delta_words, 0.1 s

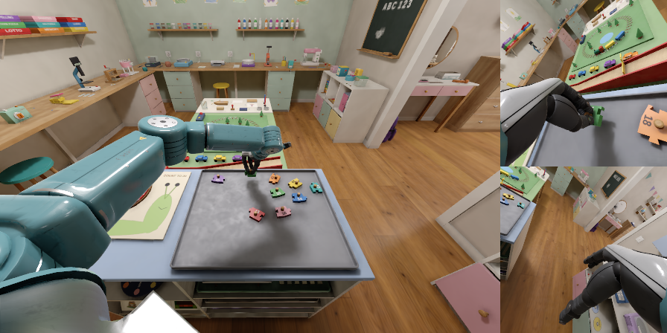R 521 178 -139, 0 100 0, 49 0 87, 96, tips 15 -12 123, 21 106 124, 4 106 125. L 5 459 513, 0 100 -1, 63 -1 -77, 3, tips 15 -37 124, 24 -54 126, 7 -57 126. Base. Head 29 41. Camera 530, 0 65 76, 100 0 0

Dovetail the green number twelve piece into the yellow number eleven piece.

R right 0 L left 59 up 5 away 3 tipnear 1 cw 2 close 3t501493498i499503499m500504498 B500500500
